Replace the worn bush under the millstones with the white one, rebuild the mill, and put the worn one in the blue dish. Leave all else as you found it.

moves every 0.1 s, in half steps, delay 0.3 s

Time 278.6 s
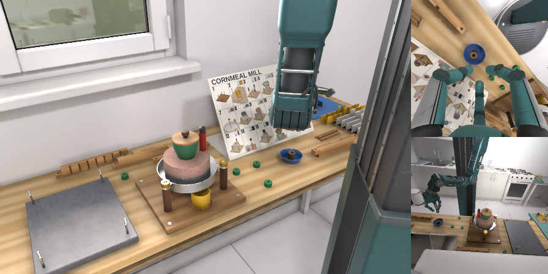C530 R573625487500600500429500430029t500477653i520511652m480512652e546575411

hold
hold
hold
hold
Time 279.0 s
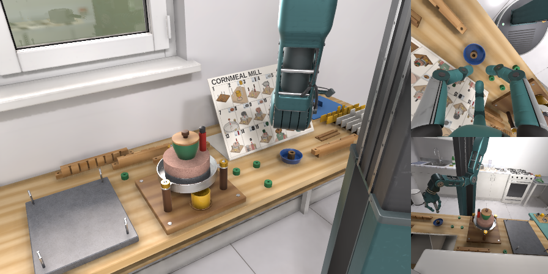C530 R573625487500600500429500430029t500477653i520511652m480512652e546575411

hold
hold
hold
hold
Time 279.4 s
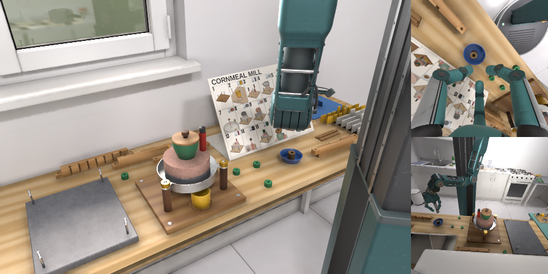C530 R573625487500600500429500430029t500477653i520511652m480512652e546575411

done
